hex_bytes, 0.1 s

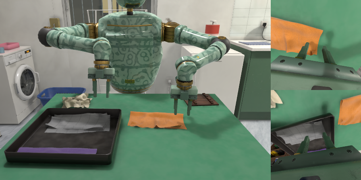R -155 353 870, -3 97 -23, 100 2 -8, 46. L 208 428 841, 0 100 0, 99 0 -13, 46. Base. Camera 479, 0 36 93, 100 1 0

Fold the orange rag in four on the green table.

80080080080080080094B7F77FD82582B8037F0949800800800
